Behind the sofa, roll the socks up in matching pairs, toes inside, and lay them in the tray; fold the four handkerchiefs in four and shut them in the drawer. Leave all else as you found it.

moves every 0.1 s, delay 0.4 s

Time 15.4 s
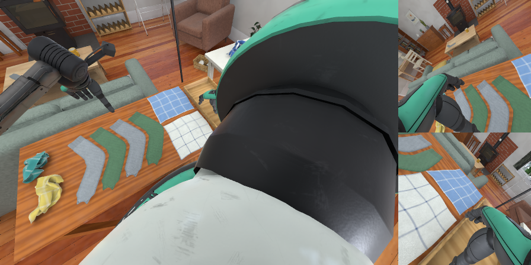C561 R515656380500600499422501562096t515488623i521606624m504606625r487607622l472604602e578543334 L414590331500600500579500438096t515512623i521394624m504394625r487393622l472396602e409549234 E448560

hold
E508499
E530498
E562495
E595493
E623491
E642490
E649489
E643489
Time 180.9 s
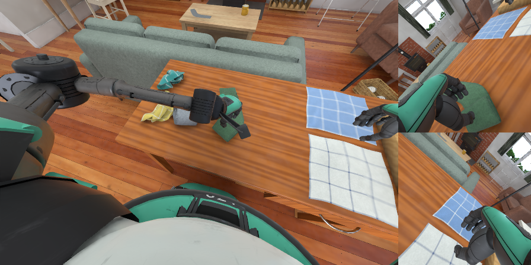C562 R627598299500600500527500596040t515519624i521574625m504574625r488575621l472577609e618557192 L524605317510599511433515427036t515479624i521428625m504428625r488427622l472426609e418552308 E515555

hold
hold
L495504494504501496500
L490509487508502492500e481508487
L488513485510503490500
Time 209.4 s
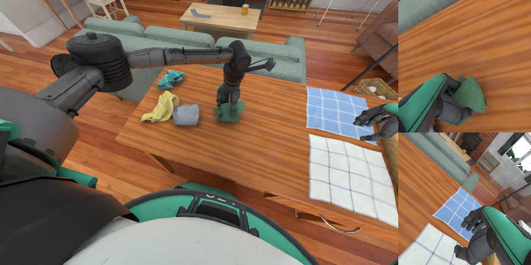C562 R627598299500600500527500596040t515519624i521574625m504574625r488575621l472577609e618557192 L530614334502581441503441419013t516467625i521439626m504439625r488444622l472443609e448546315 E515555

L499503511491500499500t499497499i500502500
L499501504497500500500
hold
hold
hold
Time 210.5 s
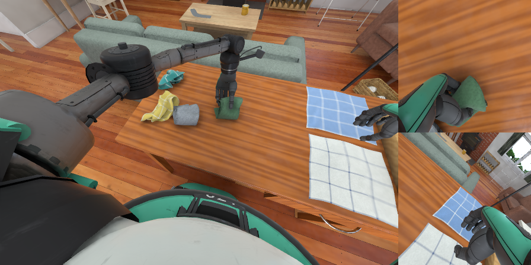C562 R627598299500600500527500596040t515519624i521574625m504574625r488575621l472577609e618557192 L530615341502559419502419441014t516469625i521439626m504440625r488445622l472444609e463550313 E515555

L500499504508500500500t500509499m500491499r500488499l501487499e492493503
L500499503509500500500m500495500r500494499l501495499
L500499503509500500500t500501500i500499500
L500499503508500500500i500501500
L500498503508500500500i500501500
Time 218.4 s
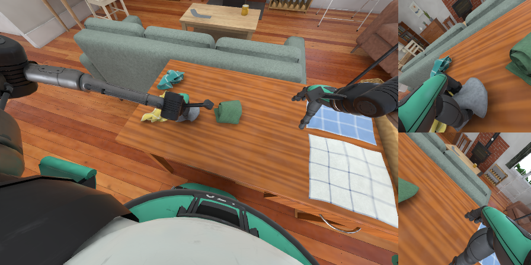C562 R584598320500600504515496599096t515488623i521604625m504606625r488607622l472603603e618567219 L483619336499600506503506400013t515469623i521442625m504441625r487444622l472442609e405538304 E515555

L500500502499500500500t500494499i500505499m500503499r500503500l500502500
L500500501498500500500t500495499i500504499
L500500501t500496500m500502500
L500500502499500500500i499503499
L500500502499500500500t500496500
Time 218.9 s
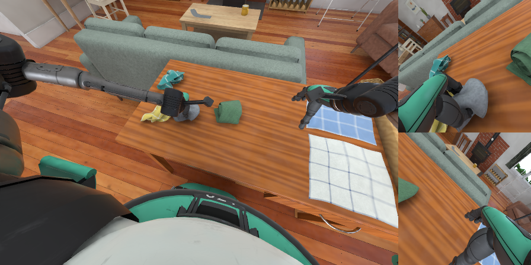C562 R584598320500600504515496599096t515488623i521604625m504606625r488607622l472603603e618567219 L483619337499600503503503400012t515469624i521443625m504442625r487446622l472445609e405537304 E515555

L500500502498500500500r501502500l500501500
Li500503500m500502500
L500501501499500499500l501502500
L500501501499500499500m500503500r500502499
L499500502498500500500i500504499m500503499r500502499
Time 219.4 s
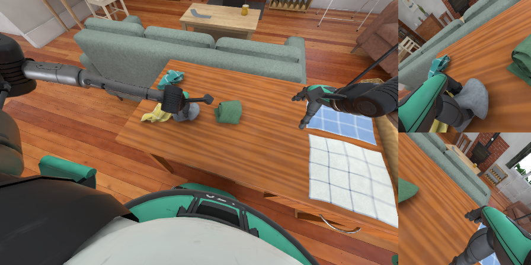C562 R584598320500600504515496599096t515488623i521604625m504606625r488607622l472603603e618567219 L483619338499600500503500400014t515472625i521443625m504443626r487448622l472447609e405537304 E515555

L500500502t500494499l500501500
Lr500502500
Ll500501500
hold
hold
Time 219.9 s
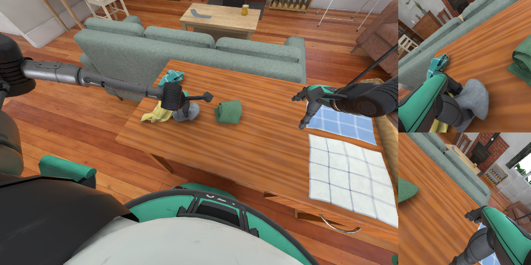C562 R584598320500600504515496599096t515488623i521604625m504606625r488607622l472603603e618567219 L483619339500600497503497400014t515473625i521443626m504444626r487450622l473449609e405537304 E515555

hold
L502487495t500490498i500505499m500503499e499492500
L504473490t501484496i499508497m500505498
L502466489500502500500t501478494i499512496m500507498
L498465491500503500500t501477493m501507497r500502499
L494464493501504500500i499511496l500501500
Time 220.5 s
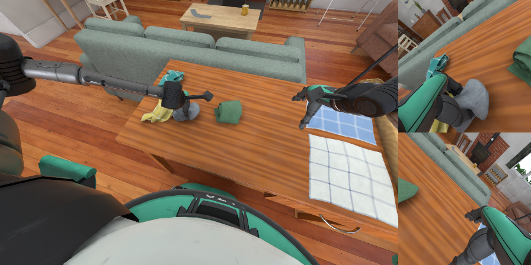C562 R584598320500600504515496599096t515488623i521604625m504606625r488607622l472603603e618567219 L483619339500600497503497400014t515473625i521444626m504444626r487451622l473450609e405537304 E515555

L491463495501504500500i499512496m501507497
L489466497501504500500e481487483
L488470499501504500500
L485476501501505500500t501477493
L481480503501505500500i499512495m500507497
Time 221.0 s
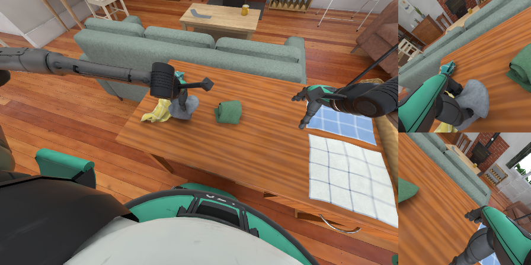C562 R584598320500600504515496599096t515488623i521604625m504606625r488607622l472603603e618567219 L482601334500600498499498400010t515471625i521445626m504446626r487451622l473450609e400531300 E515555

L475483505500506500500
L470486507500506500500
L465490510500506500500
L464492511500505500500t501477493
L476495508500503500500
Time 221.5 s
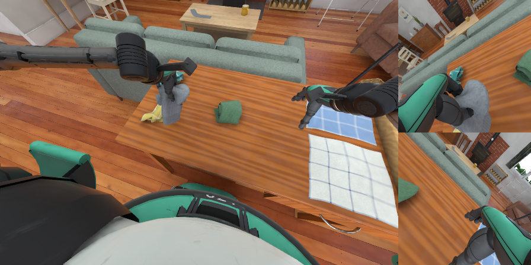C562 R584598320500600504515497599096t515488623i521604625m504606625r488607622l472603603e618567219 L474587335500600500490500400010t516471625i521446626m504446626r487451622l473451609e390527289 E515555

hold
hold
L501500500
hold
hold
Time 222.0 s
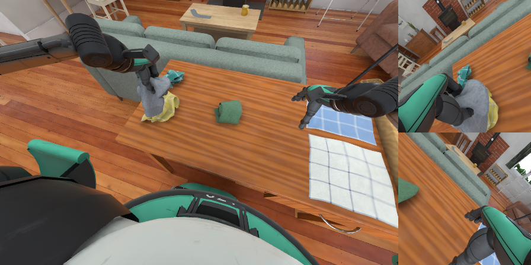C562 R584598320500600504515496599096t515488623i521604625m504606625r488607622l472603603e619567219 L459583339500600500482500402010t516471625i521445626m504446626r487451622l473451609e380531272 E515555

hold
hold
hold
hold
hold
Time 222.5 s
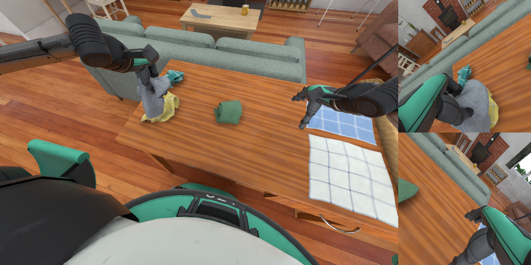C562 R584598320500600504515496599096t515488623i521604625m504606625r488607622l472603603e618567219 L459583339500600500482500402010t516470625i521445626m504446626r487451622l473451609e380531272 E515555

hold
hold
hold
hold
hold
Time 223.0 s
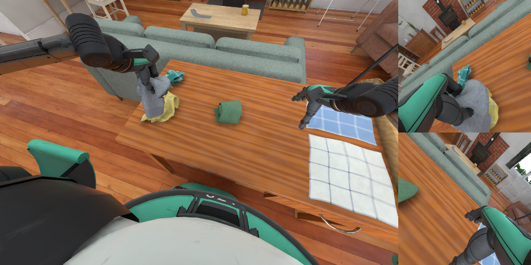C562 R584598320500600504515496599096t515488623i521604625m504606625r488607622l472603603e618567219 L459583339500600500482500402010t516470625i521445626m504446626r487451622l473451609e380531272 E515555

hold
hold
hold
hold
hold
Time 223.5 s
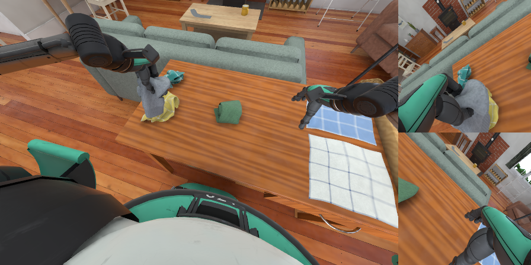C562 R584598320500600504515496599096t515488623i521604625m504606625r488607622l472603603e618567219 L459583339500600500482500402010t516470625i521445626m504446626r487451622l473451609e380531272 E515555

hold
hold
hold
hold
hold
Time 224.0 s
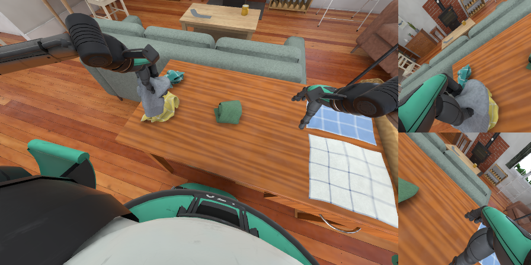C562 R584598320500600504515496599096t515488623i521604625m504606625r488607622l472603603e618567219 L459583339500600500482500402010t516470625i521445626m504446626r487451622l473451609e380531272 E515555

R486500505501499500500
R471500509
R464500511501499499500
R465500511502499499500
R466500510
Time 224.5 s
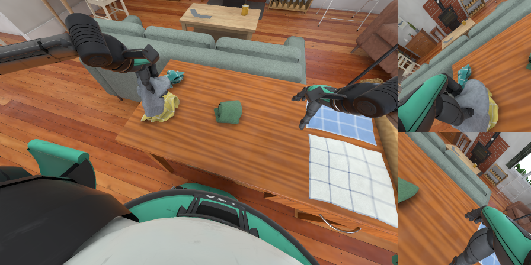C562 R584598320500600504515496599096t515488623i521604625m504606625r488607622l472603603e618567219 L459583339500600500482500402010t516470625i521445626m504446626r487451622l473451609e380531272 E515555

R467500510502499500500
R467500510502499500500
R467500510502499500500
R467500510502499499500e483508522
R467500510502499499500
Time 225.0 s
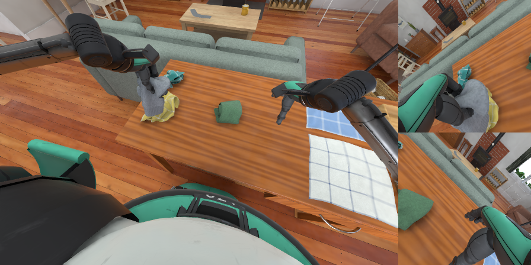C562 R565598326501600506513494599096t515488623i521604625m504606625r488607622l472603603e611576230 L459583339500600500482500402010t516470625i521445626m504446626r487451622l473451609e380531272 E515555

R466502510502498500500
R465504511502498500500
R463507511502498500500
R463512511502499500500
R468516510502499500500
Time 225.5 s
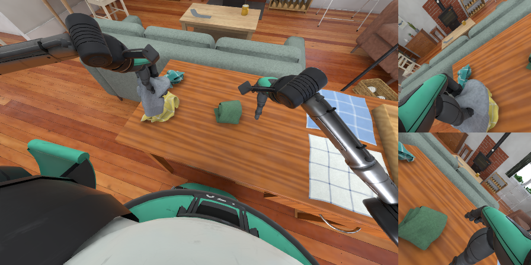C562 R547598331502600510511490599096t515488623i521604625m504606625r488607622l472603603e601581242 L459583339500600500482500402010t516470625i521445626m504446626r487451622l473451609e380530272 E515555

R476519508502498500500
R487523504e494504499
R496527501e500504493
R500533499e501506489
R500535499e500507488
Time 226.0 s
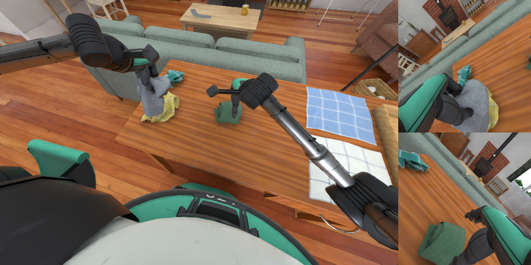C562 R530604337502599513508487599096t515488623i521604625m504606625r488607622l472603603e588586251 L459583339500600500482500402010t516470625i521445626m504446626r487451622l473451609e380530272 E515555

R500523499
R500508500
hold
hold
hold
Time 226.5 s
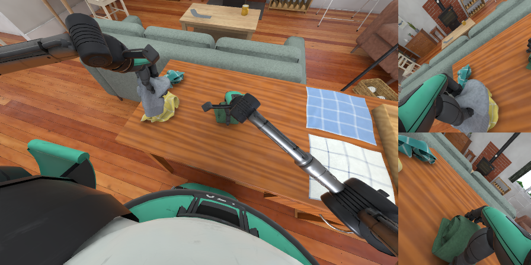C562 R527618338502599513507487599096t515488623i521604625m504606625r488607622l473603603e586589248 L459583339500600500482500402010t516470625i521445626m504446626r487451622l473451609e380531272 E515555

hold
R500498500t500505501i500495500m500494500r500494500l500495503
R500497500500500501500t500510501i500489500m500488500r500489500l500491505
R500497501499500501500t500512501i500490500m500487500r500488500l500490505
R501498501t500513500i500493499m500488500r500488500l500490504
R500499502498500500500t500512500i500493499m500488500r500488500l500491502
R500499502t500512500i500488500m500488500r500488500l500488501
R500499502499500500500t500513500i500488500m500488500r500488500l500491500
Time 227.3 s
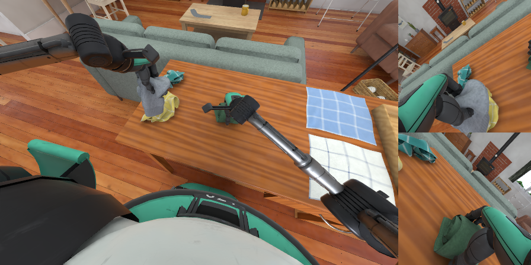C562 R527620338501599513507487599086t515495624i521595627m504598625r488599622l472597606e586589247 L459583339500600500482500402010t516470625i521445626m504446626r487451622l473451609e380531272 E515555

R501499501498500500500t500511500i500488500m500488500r500488500
R501499501t500510500i500488500m500488500r500488500l500493499
R500499502499500500500t500509500i500488500m500488500r500488500l500490500
R500499502499500500500t500510500i500488500m500488500r500488500l500490500
R500499501498500500500t500510500m500495500r500495500l500490500
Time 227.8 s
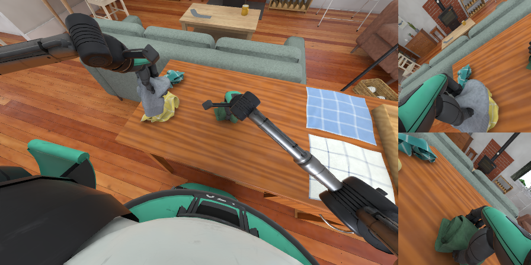C562 R527620338501599511507489599052t515513624i521581625m504580625r488580622l473579610e586589248 L459583339500600500482500402010t516470625i521445626m504446626r487451622l473451609e380531272 E515555

R500499501t500511500i500494500m500494500r500494500l500495500
R500499502499500501500t500504499i500497499m500498499r500493500l500493500
R500499502499500501500t501510497i500492498m500494499r500492500l500493500
R500500501498500500500t501517495i500488497m500492498r500492500l500492500
R500500501t501518494i500488497
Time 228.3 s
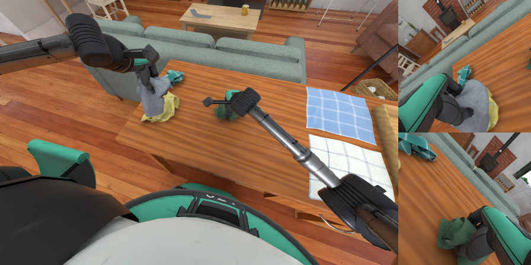C562 R527619339501600507507493599025t515525625i521565626m504565626r488565622l473566610e585588250 L459583339500600500482500402010t516470625i521445626m504446626r487451622l473451609e380531272 E515555

R500500502498500500500t501516495r500497499
Rm500495498r500498499
R501499501499501500500r500498499
R501499501499501500500t500513497i499492498
R500499502498500500500t500512497m501496499l500499500
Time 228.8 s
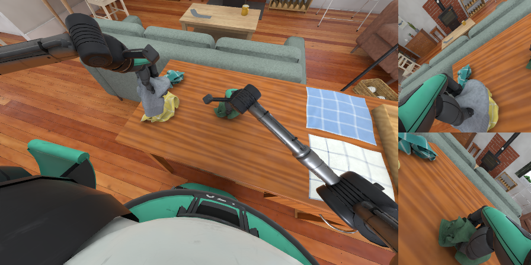C562 R527619340500600505507495600014t516531624i521560625m504560625r487557623l472557610e584588251 L459583339500600500482500402010t516470625i521445626m504446626r487451622l473451609e380531272 E515555

R500500502t500511497i499493498r500497499
R500500502499500500500t500509498i500494499l500498500
R500500502499500500500t500507499i500495499r501497500
R500499502498500500500t500505499i500496499m500498500
Rr501497500
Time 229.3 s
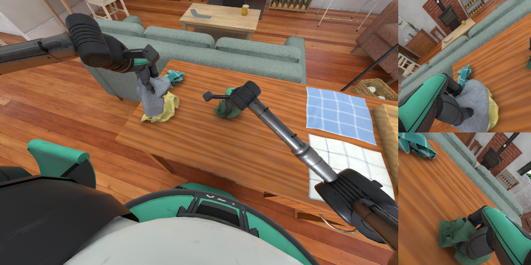C562 R527619341500600502507498600014t516530624i521559625m504559625r487556622l472556610e583587253 L459583339500600500482500402010t516470625i521445626m504446626r487451622l473451609e380531272 E515555

R501500501499500501500t499505499i500497499r500497499
R501500502498500501500
Rt499505499
R500500502499500500500t499505499l500499500
R500500501499500500500i500498499
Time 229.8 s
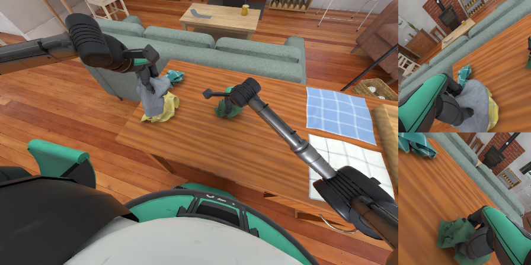C562 R527619341500600500507500600016t516528625i521559626m504558626r488554623l472555610e583587254 L459583339500600500482500402010t516470625i521445626m504446626r487451622l473451609e380531272 E515555

R500500501t499504499
hold
hold
Ri500498500
R500498499t499507499i500497500
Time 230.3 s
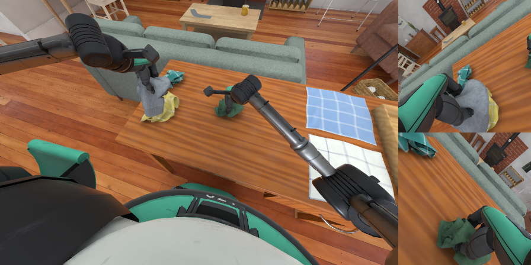C562 R527619342499600497507503600016t516527625i521559626m504558626r487553622l472554610e582586255 L459583339500600500482500402010t516470625i521445626m504446626r487451622l473451609e380531272 E515555

R499487496t500512498i500494499m500497499
R499475493500500499500t500518495i499491497m500495498
R501468492500501499500t501521494i499489496m500494498
R502468490t501521494i499489496m500494498r500498500l500499500
R504467489500502500500
R507467488501502500500r500497499e508493504
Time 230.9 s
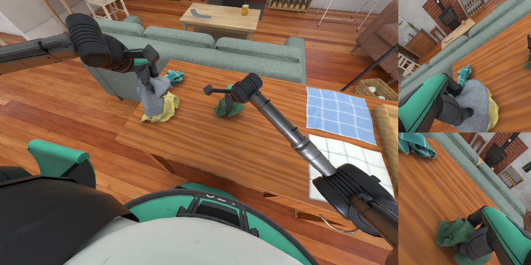C562 R527617341499600497507503600016t516528625i521559626m504558625r487553622l472554610e582586255 L459583339500600500482500402010t516470625i521445626m504446626r487451622l473451609e380531272 E515555

R510468488501503500500m500494498
R512471487501503499500i499489496
R512474487501503499500r501497499
R514477486501503500500l500499500
R517481486500504500500i500488496m501494497
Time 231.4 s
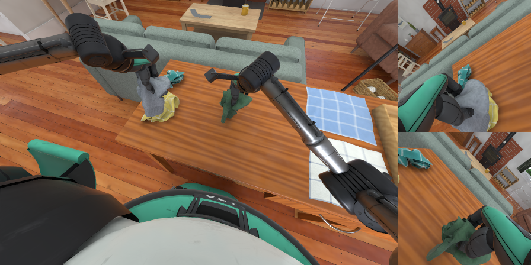C562 R529600336500600498510502599012t516530625i521558626m504557626r487554623l472553610e585583257 L459583339500600500482500402010t516470625i521445626m504446626r487451622l473451609e380531272 E515555

R520484486499504500500
R524486486499504500500
R527487485500504500500t501521493
R529490484500505500500r500497499
R529492485500505500500
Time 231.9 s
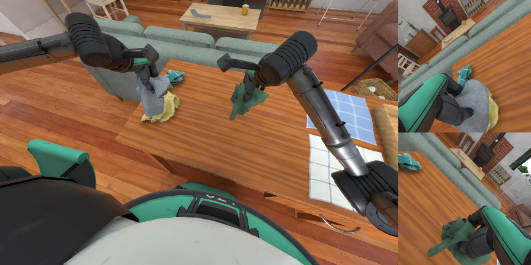C562 R537587329500600500516499599012t516530625i521558626m504557626r487553622l472552610e589581256 L459583339500600500482500402010t516470625i521445626m504446626r487451622l473451609e380531272 E515555

R519495491
hold
R500500500499500499500
hold
hold
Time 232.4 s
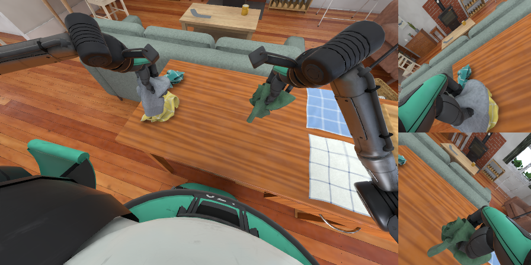C562 R551581322500600501524500597012t516530625i522558626m505557626r487553623l472552610e597580249 L459583339500600500482500402010t516470625i521445626m504446626r487451622l473451609e380531272 E515555

hold
hold
hold
hold
hold
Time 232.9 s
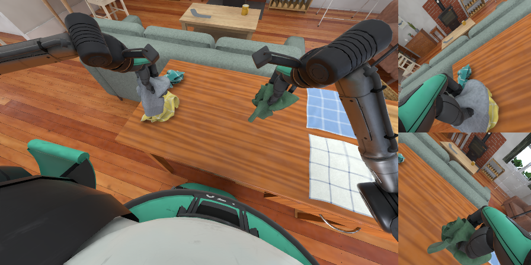C562 R553581321500600500524500597012t515530625i522558626m505557626r487553623l472552610e598580248 L459583339500600500482500402010t516470625i521445626m504446626r487451622l473451609e380530272 E515555

E498500
E481500
E452500
E421500
E402500
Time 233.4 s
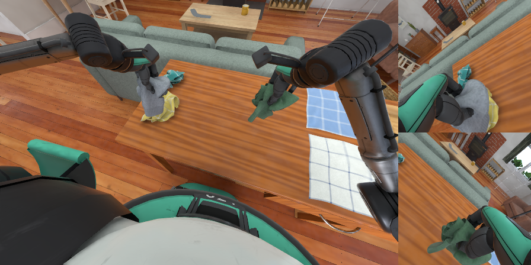C562 R553581321500600500524500597012t515530625i522558626m505557626r487553623l472552610e598580248 L459583339500600500482500402010t516470625i521445626m504446626r487451622l473451609e380530272 E515555

E403500
E426500
hold
hold
hold
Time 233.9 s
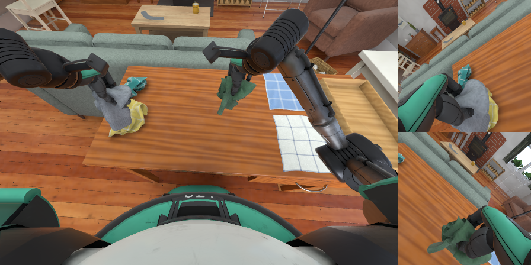C563 R522580332500600500493500600012t515530625i522558626m505557626r487553623l472552610e588580278 L427583320500600500514500401010t516470625i521445626m504446626r487451622l473451609e373530231 E497555

hold
hold
hold
hold
B500498499
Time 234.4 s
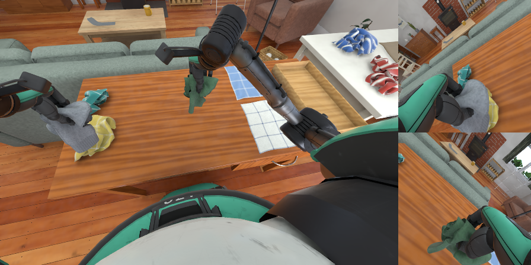C562 R501580334500600500473500596012t515530625i522558626m505557626r487553623l472552610e577580294 L411583303500600500533500406010t516470625i521445626m504446626r487451622l473451609e376530206 E485555

B500493498
B500485496
B500477493
R504500501 B499470491
B499463489
B499456487
B499450485
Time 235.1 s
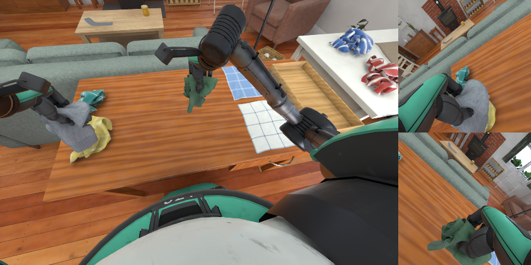C562 R502580334501600500473500596012t515530625i522558626m505557626r487553623l472552610e577580294 L411583303500600500533500406010t516470625i521445626m504446626r487451622l473451609e375530205 E485555

B498446483
B498442482
B498438481
B499435481
B499435480
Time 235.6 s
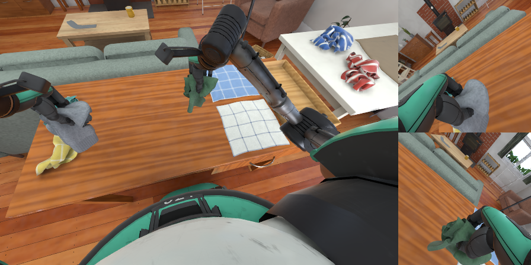C562 R502580334501600500473500596012t515530625i522558626m505557626r487553623l472552610e574580294 L411583303500600500533500406010t516470625i521445626m504446626r487451622l473451609e373530204 E485555

B498435480
B498436481
B498437482
B498440482
B498444483
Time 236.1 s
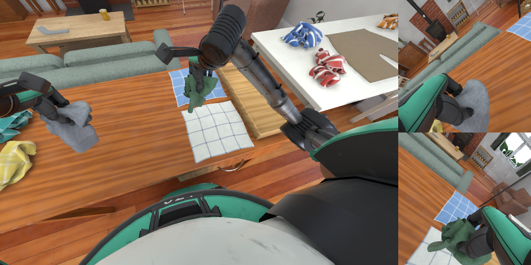C562 R501580334500600500473500596012t515530625i522558626m505557626r487553623l472552610e577580294 L411583303500600500533500406010t516470625i521445626m504446626r487451622l473451609e375530206 E485555

B499450484
B499455486
B499461488
B500468491
B500476493
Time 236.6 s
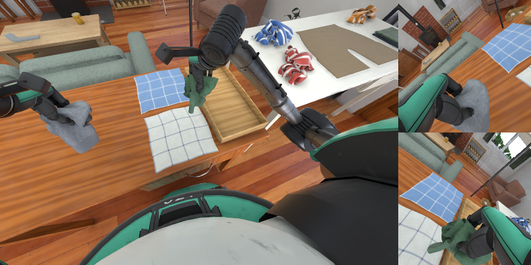C563 R501581334500600500473500596012t515530625i522558626m505557626r487553623l472552610e573580294 L411583303500600500533500406010t517470625i521445626m504446626r487451622l473451609e372530204 E485555

B500483495
B500491497
hold
hold
hold
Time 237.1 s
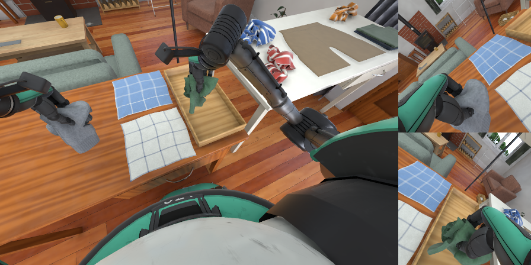C563 R501581334500600500473500596012t515530625i522558626m505557626r487553623l472552610e575580294 L411583303500600500533500406010t517470625i521445626m504446626r487451622l473451609e374530205 E485555

hold
hold
hold
hold
hold
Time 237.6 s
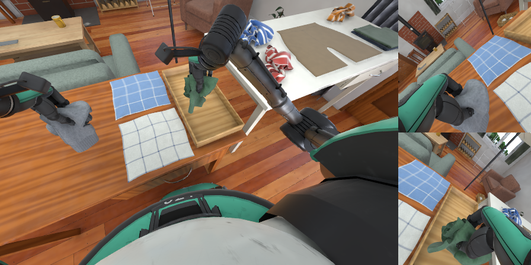C562 R501580334501600500473500596012t515530625i522558626m505557626r487553623l472552610e577580294 L411583303500600500533500406010t517470625i521445626m504446626r487451622l473451609e376530206 E485555

hold
hold
hold
hold
hold
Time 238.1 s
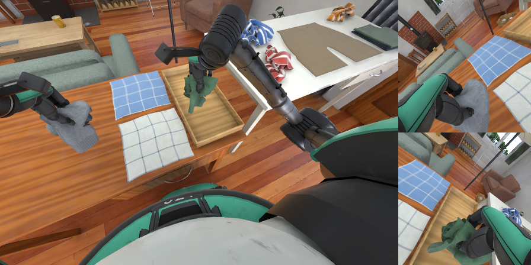C562 R501580334500600500473500596012t515530625i522558626m505557626r487553623l472552610e577580294 L411583303500600500533500406010t517470625i521445626m504446626r487451622l473451609e376530206 E485555

hold
hold
hold
hold
hold
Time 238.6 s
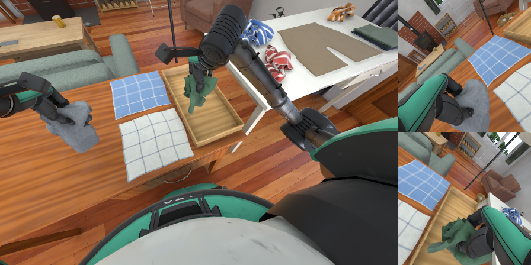C562 R501580334500600500473500596012t515530625i522558626m505557626r487553623l472552610e577580294 L411583303500600500533500406010t517470625i521445626m504446626r487451622l473451609e376530206 E485555

hold
hold
hold
hold
hold
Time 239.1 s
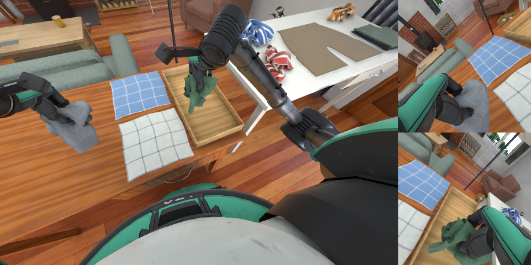C562 R501580334500600500473500596012t515530625i522558626m505557626r487553623l472552610e577580294 L411583303500600500533500406010t517470625i521445626m504446626r487451622l473451609e376530206 E485555

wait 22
R499500517501499500500
R497501534502498501500
R496502541502497501500
R495503540502497501500
R495504539503497501500
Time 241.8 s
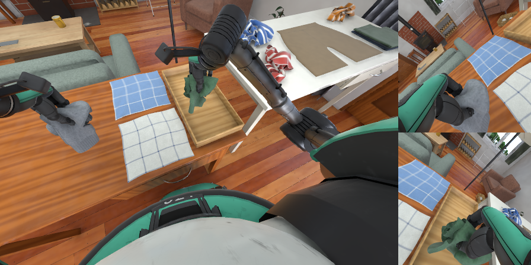C562 R501580334500600500473500596012t515530625i522558626m505557626r487553623l472552610e577580294 L411583303500600500533500406010t517470625i521445626m504446626r487451622l473451609e376530206 E485555

R494505539503497502500
R493507538503497502500
R492507538503498501500
R491509536504497501500
R490510536504497502500
